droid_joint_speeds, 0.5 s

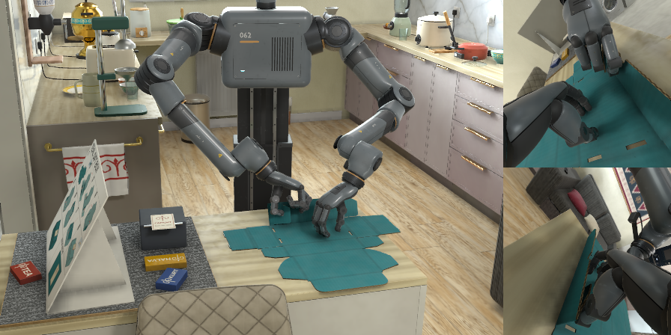R joints 68 39 -111 89 -37 0 81, 466 55 915, 34 11 -94, -10 99 8, 28, tips 17 16 108, 27 77 109, 6 44 75, -13 40 67. L joints 19 45 -41 98 65 -50 -38, 525 155 899, 6 2 -100, -37 93 0, 34, tips 17 -22 123, 26 -73 124, 6 -73 124, -15 -73 121. Torso joints 826. Base. Camera 2188 -128 1686, -94 4 -34, 4 100 0

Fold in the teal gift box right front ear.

[-0.01, 0.00, -0.01, 0.02, -0.03, -0.02, -0.03, 0.70, 0.000, 0.000, 0.000, 0.000, 0.000, 0.000, 0.000, 0.000, 0.000, 0.000, 0.000, 0.000, 0.00, 0.00, 0.00, 0.00, 0.00, 0.00, 0.00, 0.53, 0.000, 0.004, -0.001, 0.000, 0.000, 0.000, 0.000, 0.000, 0.000, 0.000, 0.000, 0.000, 0.000, 0.000, 0.000, 0.000]
